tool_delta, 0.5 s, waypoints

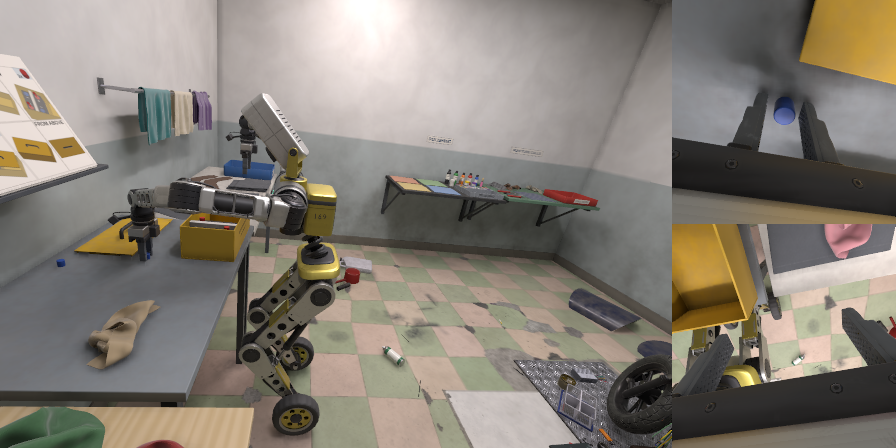R -380 319 1438, 0 100 0, -13 0 99, 110. L -597 565 969, 0 100 0, -10 0 100, 33. Base. Camera 1400, 5 35 94, 99 -13 0

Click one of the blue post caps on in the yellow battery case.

L500500492500500500467
